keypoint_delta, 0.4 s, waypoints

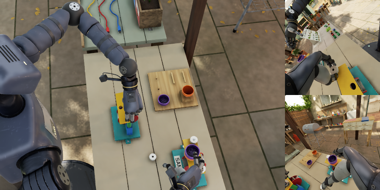R 163 1100 393, -25 64 72, 94 0 33, 96, tips 15 -12 123, 21 106 124, 4 106 125, -13 107 122, -28 104 102. L -29 1210 632, 0 100 0, -16 1 99, 22, tips 16 -27 124, 24 -64 125, 6 -65 126, -10 -43 56, -22 -41 51. Base. Camera 1403, 2 86 52, 100 -2 0

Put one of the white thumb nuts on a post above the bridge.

R500500500 L499505500503499485499499514t501484496i499507498m500509497r500500500l500500500 B500500500
